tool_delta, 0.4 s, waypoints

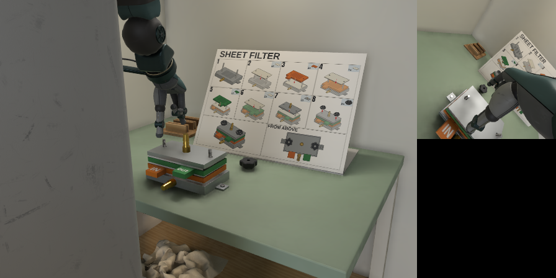R -88 237 819, 0 100 0, 40 0 92, 67, tips 15 -10 124, 15 101 125, 6 43 74. Base. Camera 361, -1 32 95, 100 2 0

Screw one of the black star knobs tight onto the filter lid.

R474579517499510519471t500520501i500478500m500500500 B500500500
